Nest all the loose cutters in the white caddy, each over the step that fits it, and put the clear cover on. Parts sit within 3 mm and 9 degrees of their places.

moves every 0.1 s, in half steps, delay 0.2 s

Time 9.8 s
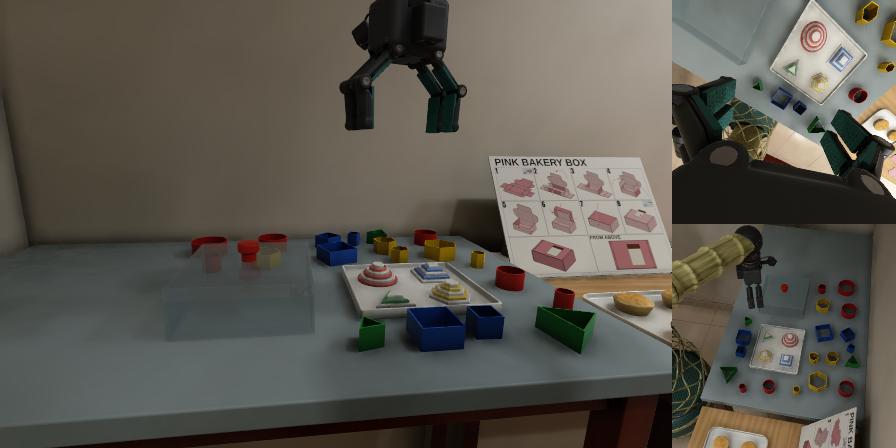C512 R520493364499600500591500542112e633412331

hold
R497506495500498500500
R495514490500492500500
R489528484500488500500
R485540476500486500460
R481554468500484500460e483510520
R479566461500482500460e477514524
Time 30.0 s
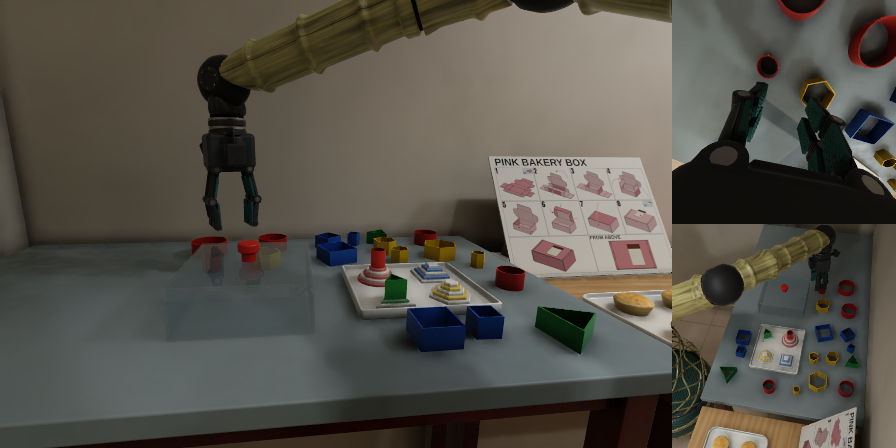C512 R450530408501600499587500550051e556447360

R481538506
R495532503
R500520500
R501510498
R500504500
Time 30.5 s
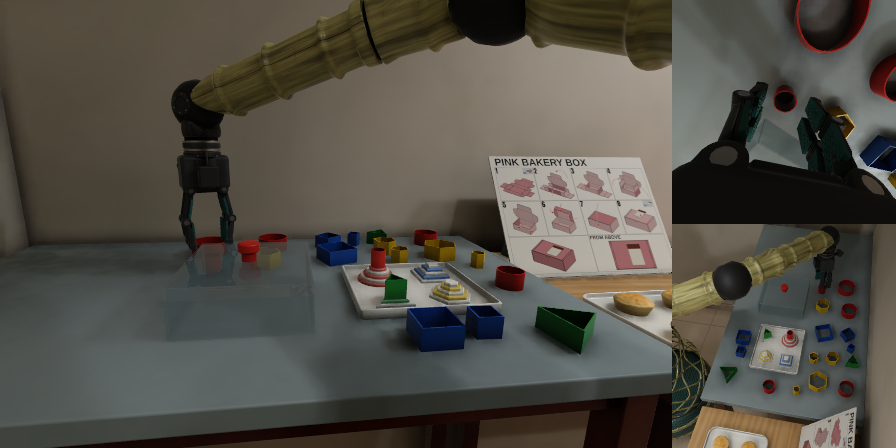C512 R440539410500600500587500550051e545455359

hold
hold
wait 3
R503500499
hold
hold
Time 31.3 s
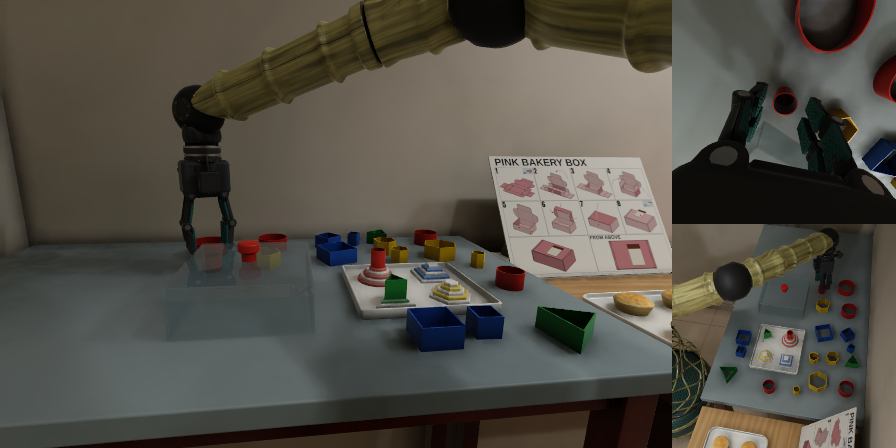C512 R440541410500600500587500550052e545456360

hold
R500510500
R502518501
R502524501
R499524502
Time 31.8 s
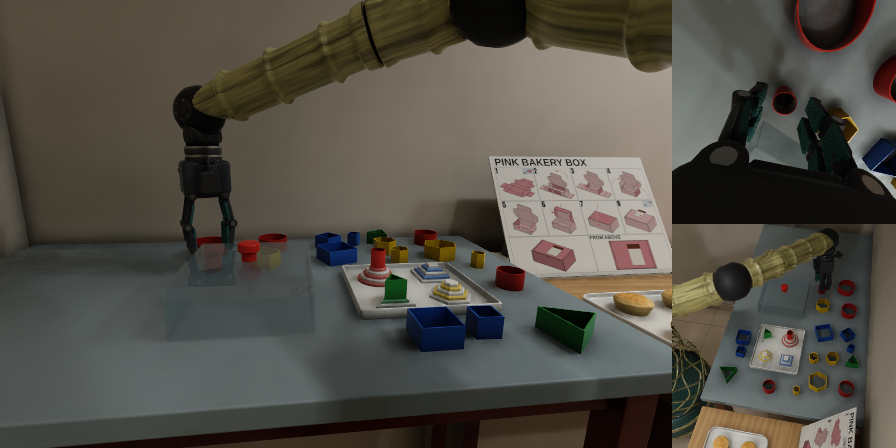C512 R441542410500600500587500550051e546456360

R500520500
R500512500
R500504500
Re503506503
R499500497500500500478
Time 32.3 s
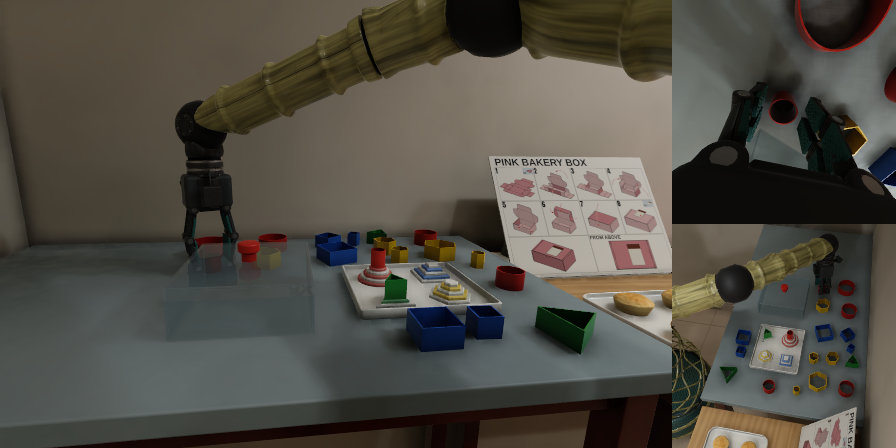C512 R441547410500600500587500550052e545458360

hold
R500500500
hold
hold
hold
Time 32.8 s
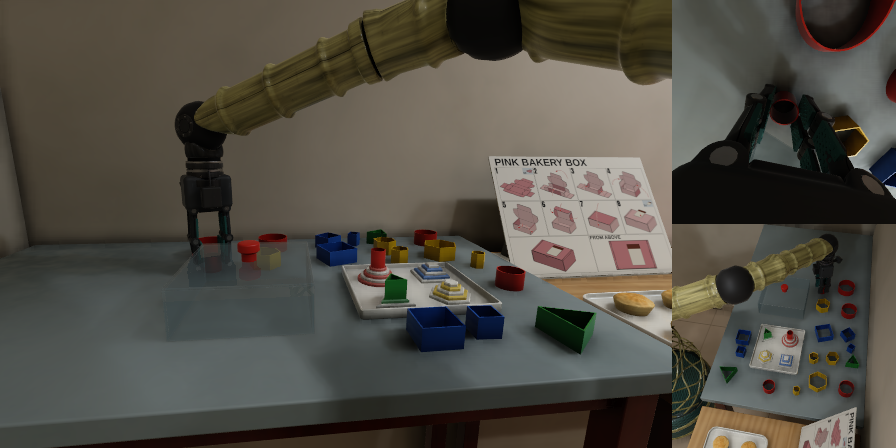C512 R441547410500600500587500550032e545459361

R500486500
R503472499
R505452497
R514440496
R532438494e539462498
R551442492e558458502
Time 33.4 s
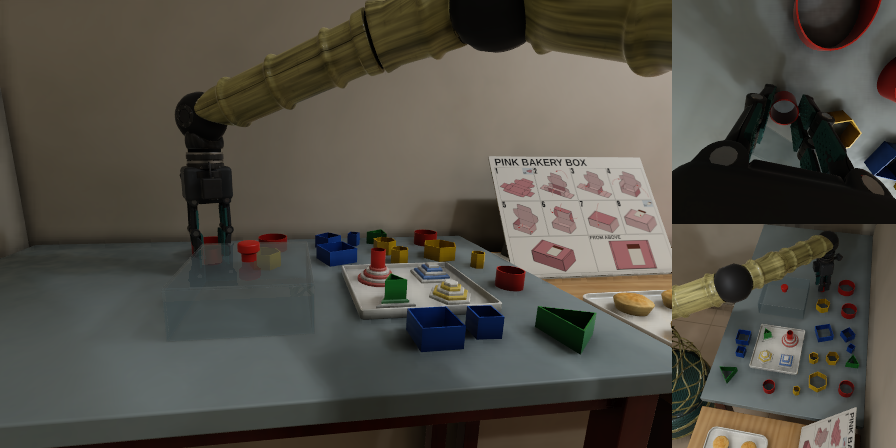C512 R441542410500600500587500550032e546456360

R574454486e577454502
R590468483e594454502
R601482481e602460502
R606492480e605466501
R607498481e604472498
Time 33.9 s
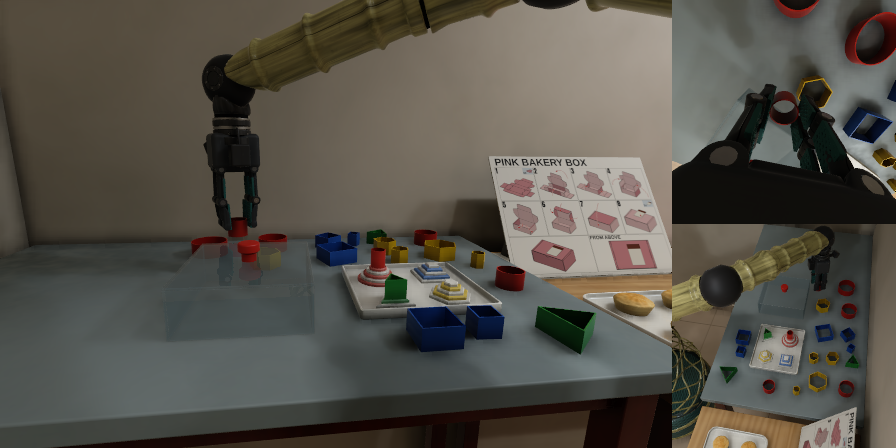C512 R457529407500600501587500550032e564444360

R607498481e603476494
R608496479e604480492
R608498479e602486489
R606498480e602488485
R601500481e596492483
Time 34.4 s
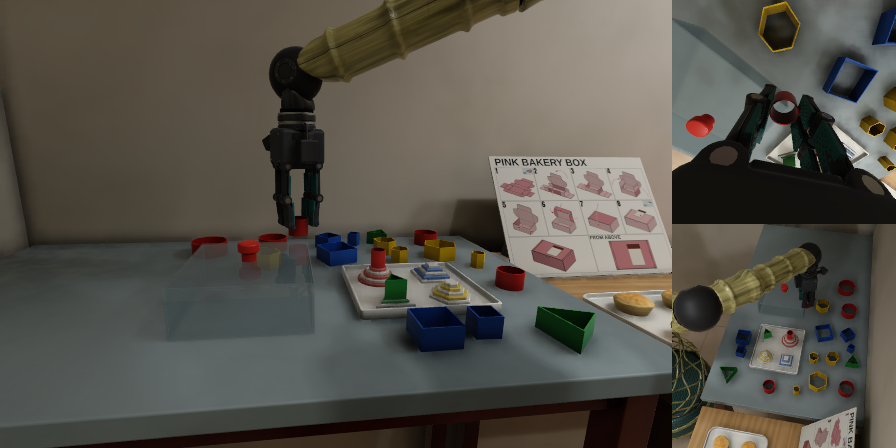C512 R486527402500600501587500550032e593436359

R592502484e585498484
R578506486e572502486
R561510488e554504488
R543510491
R525510495
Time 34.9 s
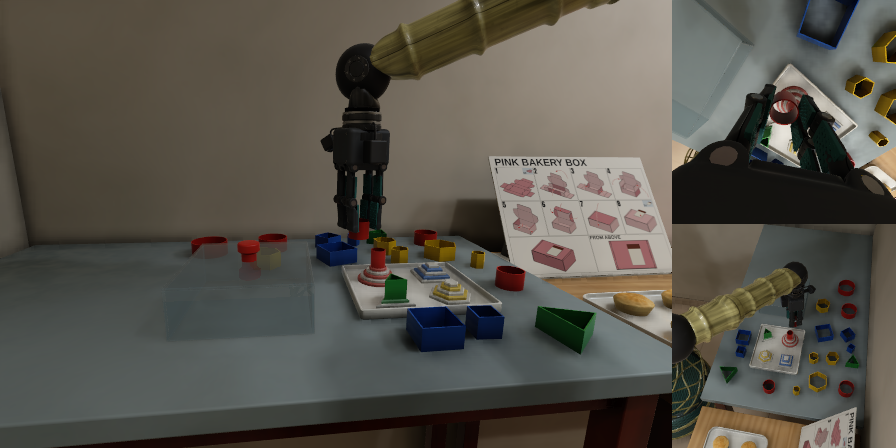C512 R512528397499600501587500550032e618434355

R511510497
hold
R500502500
hold
hold
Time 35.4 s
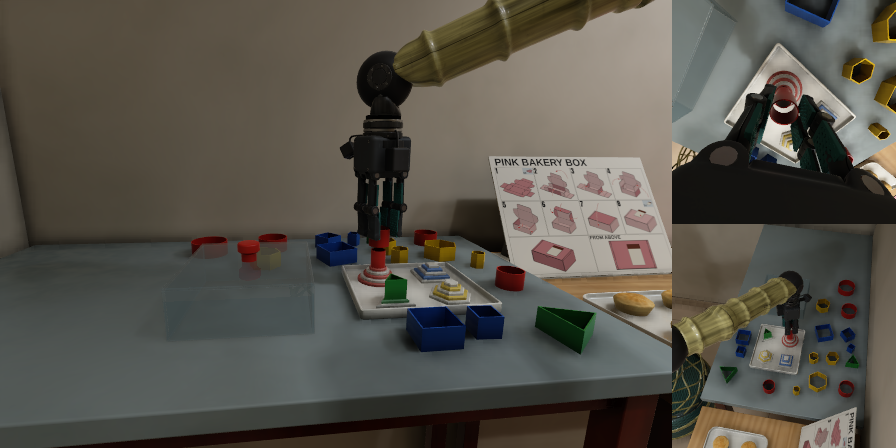C512 R518530396500600500587500550032e624435353

R498510499
R498524499
R500534500
R500536500e496516511
R501532498e499516510
R501526498e497512508
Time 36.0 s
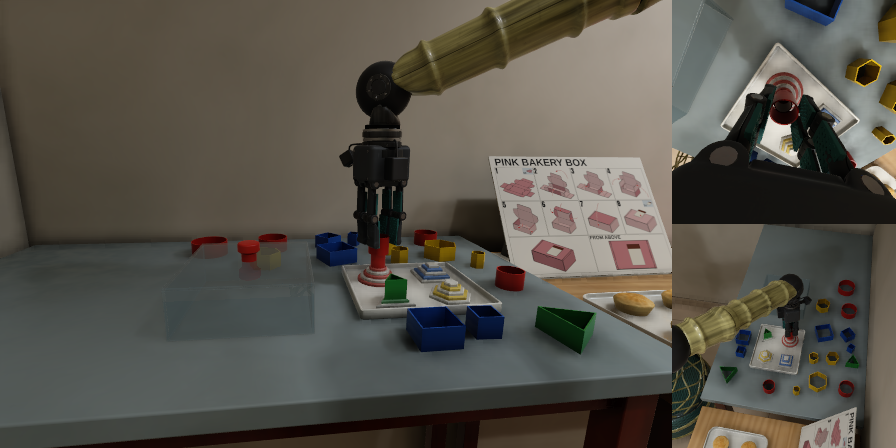C512 R518535396500600500587500550032e623436355

R499516497
R499510497
hold
hold
hold
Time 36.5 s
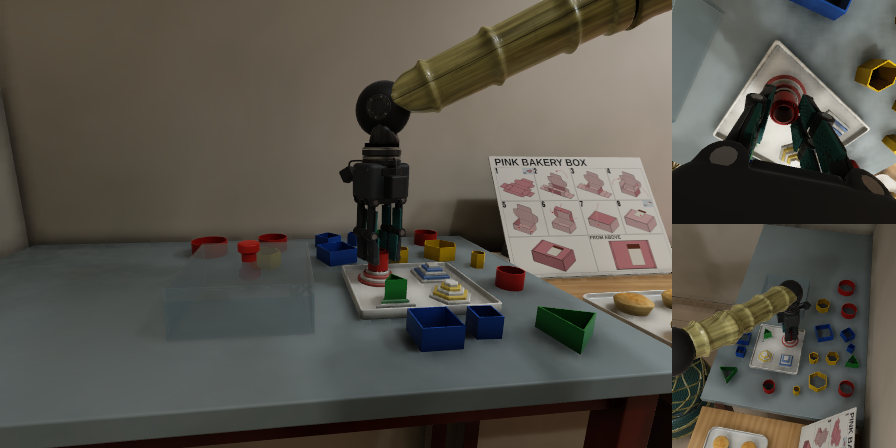C512 R518541396500600500587500550032e622439356

R500500500500500500508
hold
hold
hold
R500494500
R500482500
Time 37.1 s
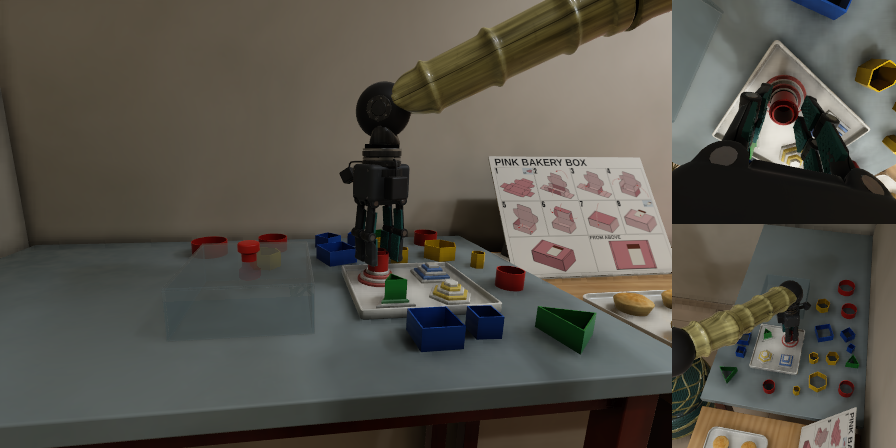C512 R518541396500600500587500550040e622439356

R500466500
R501452498
R511448497e520486485
R526454498e535494484
R549466499500500500522e551498481
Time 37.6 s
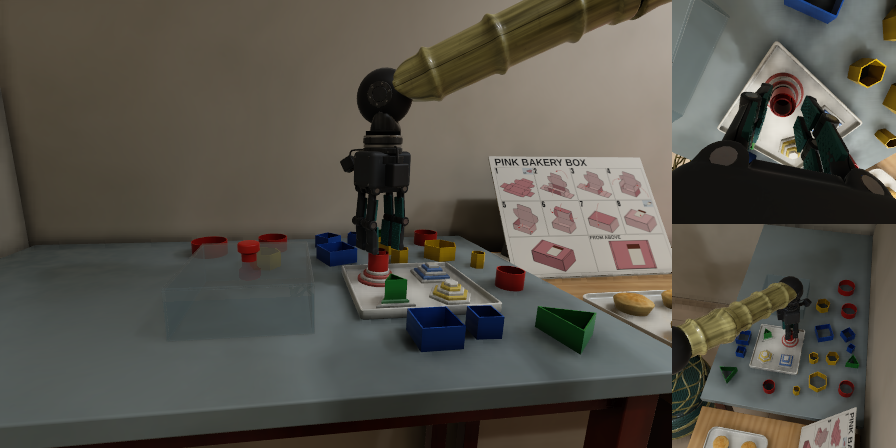C512 R519535396500600500587500550040e623436354

R571482496e567504476
R586494495e580512474
R597508494e589522472
R602516496e590528471
R603520494e591534467
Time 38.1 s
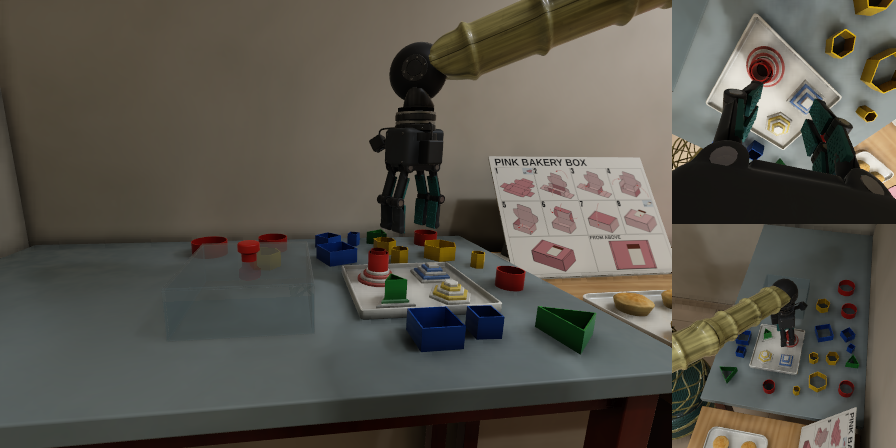C512 R534527395500600500587500550062e639436348

R599520495e587538466
R594522495e581542466
R588526495e574542467
R573526497e559540473
R554526497e542532480
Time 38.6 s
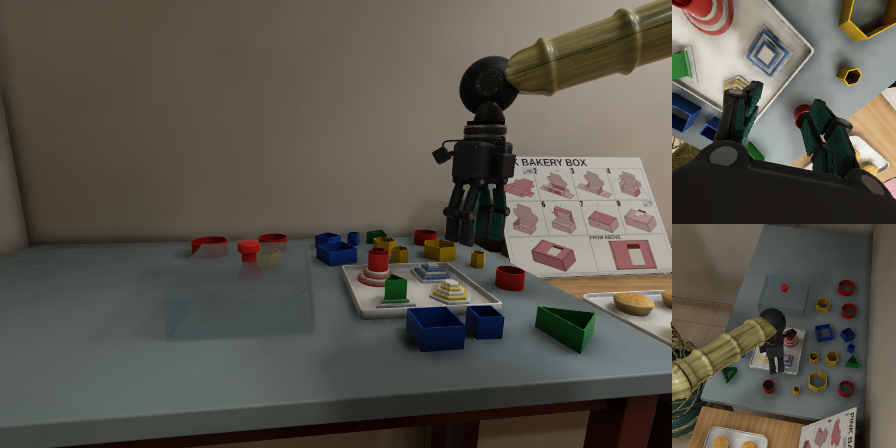C512 R561533394499600500587500550062e664446339

R537526497e527524488
R521522499e514516496
R509516499e504510501
R503510499
hold
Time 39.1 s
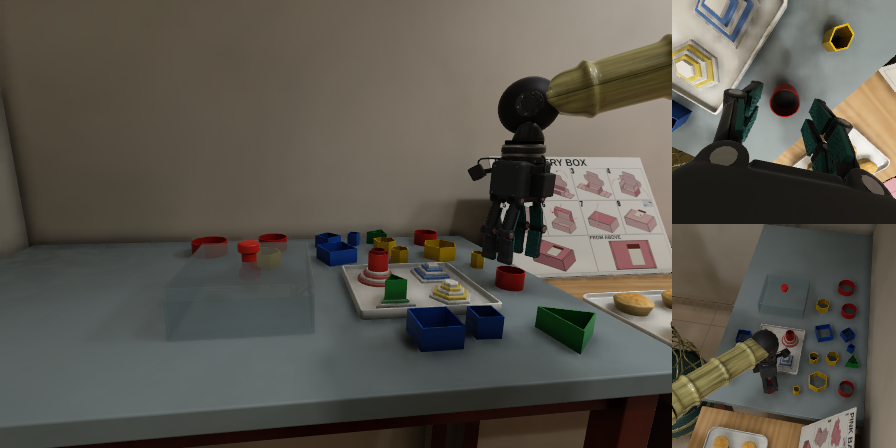C512 R575540394500600500586500550062e675455334

hold
hold
R498500499
hold
R496500499
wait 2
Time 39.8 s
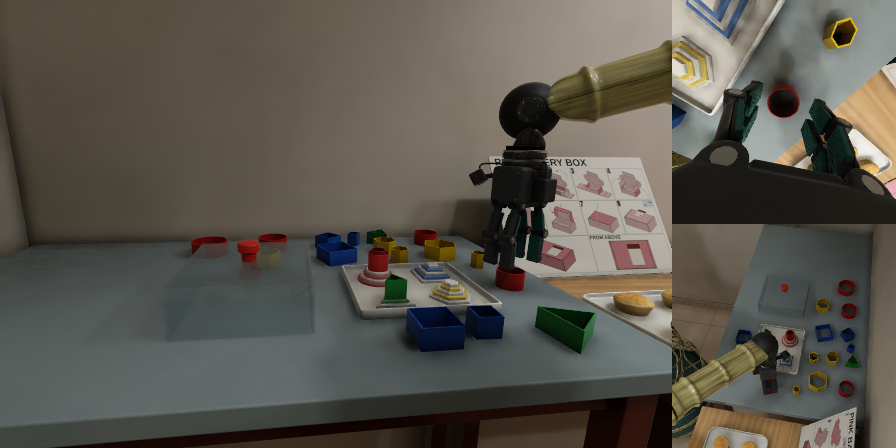C512 R575542393500600500587500550062e675455334

hold
R500508500
R500518500
R498524499
R498524499
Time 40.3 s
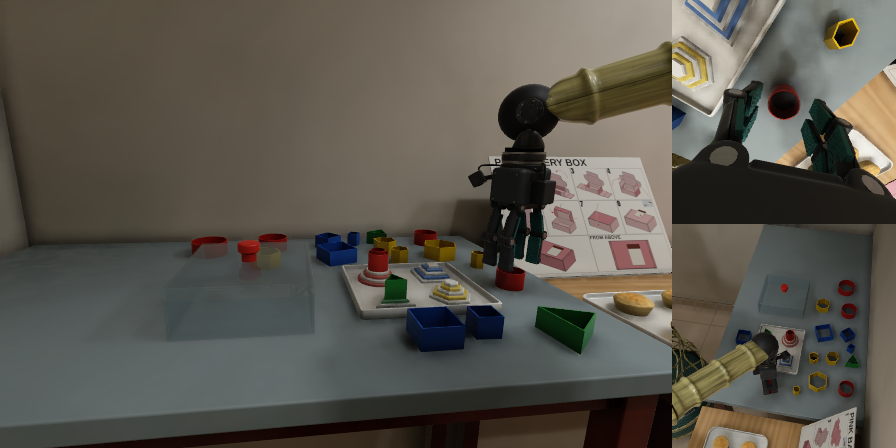C512 R575543394500600500587500550062e675455335

R499518497
R499512497
R500506500
hold
hold
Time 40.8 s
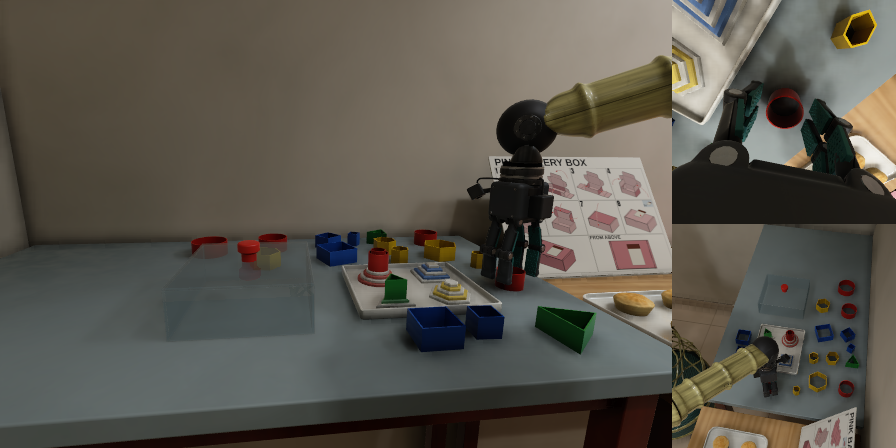C512 R575548393500600500587500550062e674456336

R498498499500500500478
hold
hold
hold
hold
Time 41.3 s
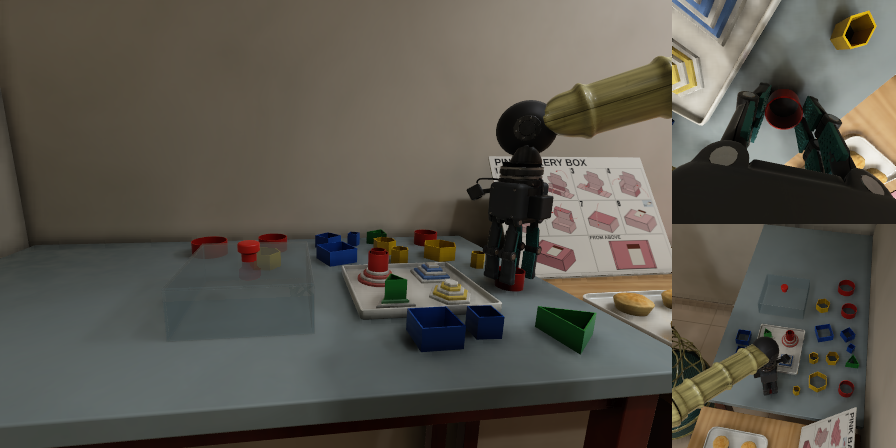C512 R575548394500600500587500550043e674456336

hold
R498488499500500500496
R494476498
R479466499e488486504
R461460502e473476512
R440460503e451462522
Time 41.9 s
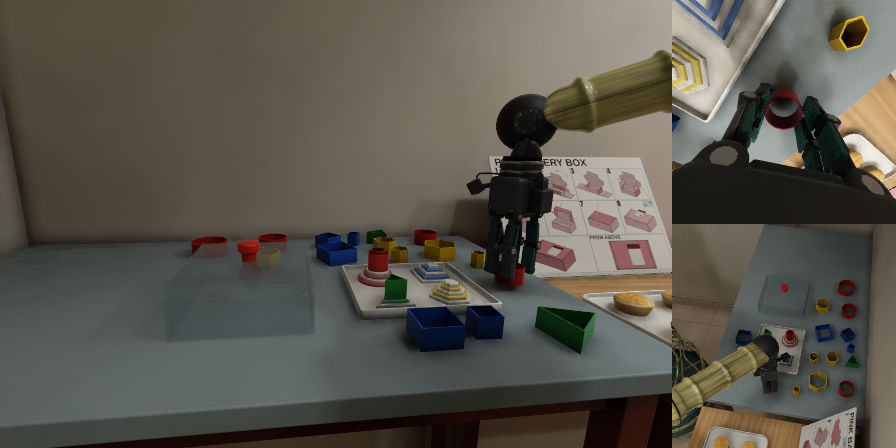C512 R574545393500600500587500550043e674455336

R423464502e434456529
R410470504e422454533
R402472504e415458535
R402476504e415464533
R401478505e413470533
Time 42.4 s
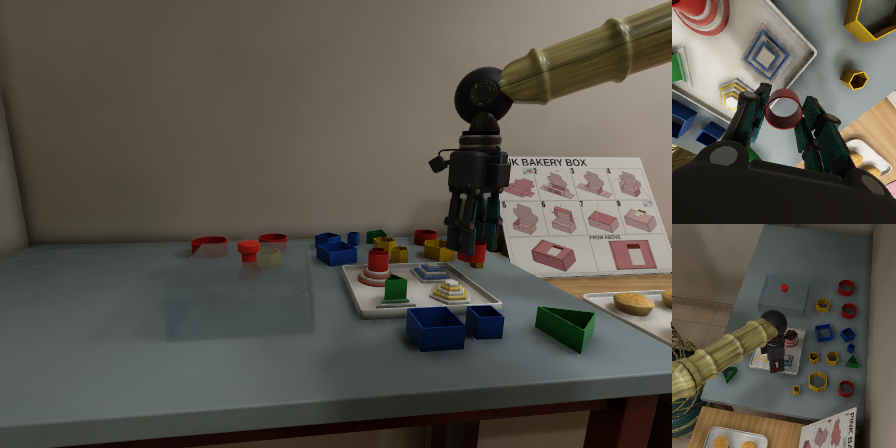C512 R555535394501600500587500550043e659445342

R403480506e415474529
R406482503e418478526
R419486503e430484521
R432492503e440490516
R449498502e454496512
